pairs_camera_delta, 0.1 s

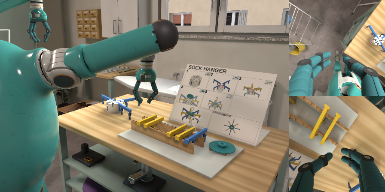R 2 17 1077, -5 95 31, -99 -8 10, 21, tips 0 -19 145, 12 19 147, -12 19 147. L -540 -296 1236, 0 96 29, 99 4 -15, 30, tips 0 24 146, 12 -23 147, -12 -23 147. Base. Camera 453, 0 -96 -28

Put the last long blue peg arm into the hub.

R: position x=+40 y=+15 z=-51 rotation rx=-0.5 ry=+7.6 rz=+2.5 grip=+1 thumb thumb_x=+0 thumb_y=+0 thumb_z=+0 index index_x=+0 index_y=+0 index_z=+0 middle middle_x=+0 middle_y=+0 middle_z=+0 | L: position x=+0 y=+0 z=+0 grip=-1 thumb thumb_x=+0 thumb_y=+0 thumb_z=+0 index index_x=+0 index_y=+0 index_z=+0 middle middle_x=+0 middle_y=+0 middle_z=+0
